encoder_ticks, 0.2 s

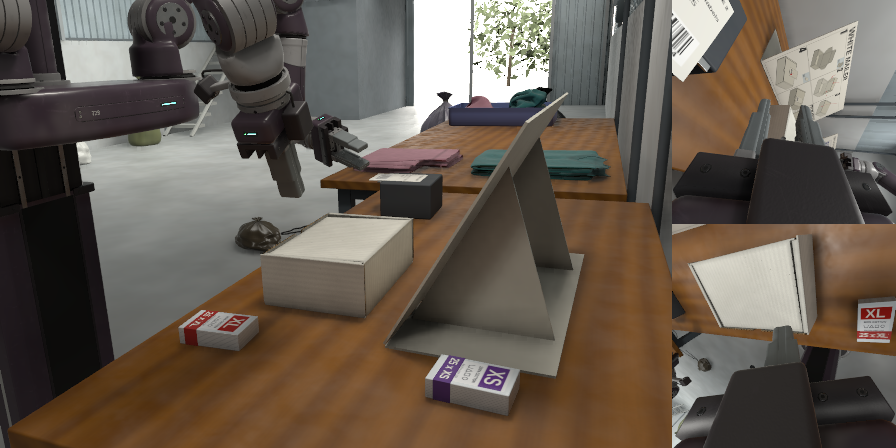R joints 3 28 39 78 38 43 -33, 480 -115 175, 0 42 -91, 1 -91 -42, 0. L joints 59 43 55 87 -81 -76 65, 400 338 140, 89 -37 -25, 9 -40 91, 32. Torso joints 787. Base. Camera 833 -776 330, -39 88 -27, 92 39 -4
2078,2367,2494,2932,2477,2535,1674,0,2720,2539,2673,3040,1131,1180,2790,32,787,0,0,2048

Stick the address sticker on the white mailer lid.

2078,2367,2494,2932,2476,2534,1675,0,2810,2561,2671,3051,1177,1159,2857,32,787,0,0,2048
